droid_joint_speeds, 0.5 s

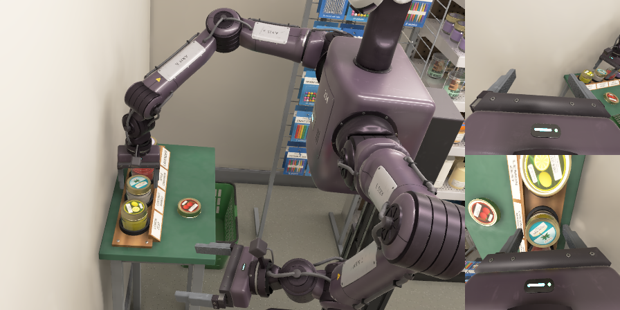R joints 93 15 -122 69 -61 13 46, 563 -115 74, 0 0 -100, 98 18 0, 83. L joints -8 115 -73 141 66 -6 -115, 382 325 250, 94 -22 -27, -22 -98 2, 110. Torso joints 861. Base. Camera 373 943 1003, -5 -80 -60, -99 -3 11

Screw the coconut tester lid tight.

[0.05, -0.03, -0.10, 0.02, 0.08, 0.07, -0.32, 0.25, 0.00, -0.01, 0.00, -0.01, 0.00, 0.00, -0.01, 0.00, 0.002, 0.000, 0.000, 0.000]
